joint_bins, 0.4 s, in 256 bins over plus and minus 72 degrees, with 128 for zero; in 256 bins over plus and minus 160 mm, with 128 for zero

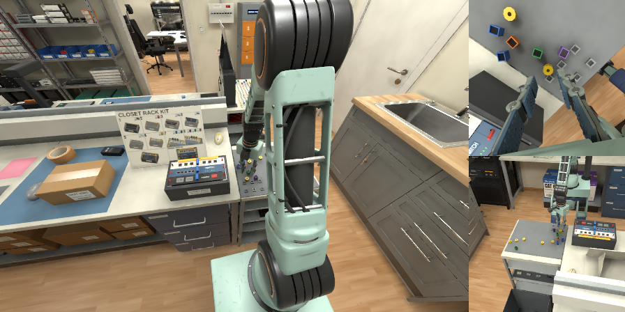R joints -1 24 -8 120 6 36 -150, 439 -38 86, 0 1 -100, -64 -76 0, 36. Torso joints 399. Base. Camera -1 118 676, 67 -14 -72, -21 -98 0

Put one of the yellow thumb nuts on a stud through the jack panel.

129 132 129 129 129 122 128 67 128 128 128 128
